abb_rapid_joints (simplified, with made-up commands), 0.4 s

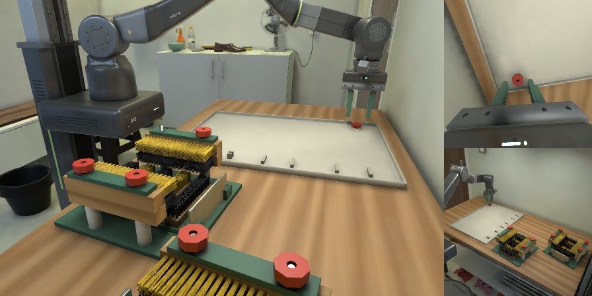R joints -17 77 27 0 76 112, 793 151 49, 0 0 -100, -100 9 0, 41. Torso joints 434. Base. Camera 693 -799 301, -30 88 -38, 95 32 -1
MoveAbsJ [-16.6,76.8,27.4,0.0,75.7,111.8], v10, fine, tool0;
g_MoveTo 41.3;
Set_torso [434.5];
Set_base [0.0,0.0,0.0];

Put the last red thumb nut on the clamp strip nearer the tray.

MoveAbsJ [-16.6,78.9,27.2,0.0,74.0,112.3], v80, fine, tool0;
